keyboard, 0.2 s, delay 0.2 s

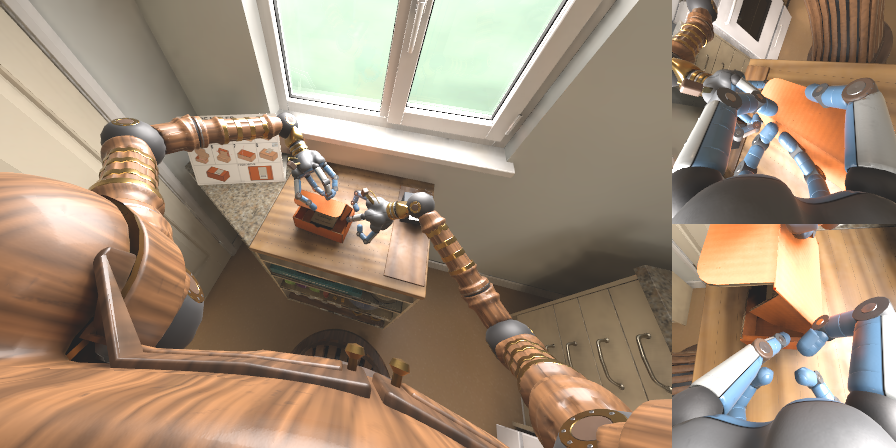R 58 730 494, -71 66 26, 68 53 50, 15, tips 0 0 179, 34 0 132, 0 35 132, -35 0 132. L -37 630 516, 47 60 -64, -80 -2 -61, 60, tips 0 53 179, 25 0 170, 0 -26 170, -24 -23 165. Base. Camera 817, 0 84 54, 100 0 0

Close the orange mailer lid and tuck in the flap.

R> x15 L> d1 r3 s2 i3 l1 z9 thumb 0 17 5 index 22 0 7 middle 0 -22 6 ring -18 -4 5
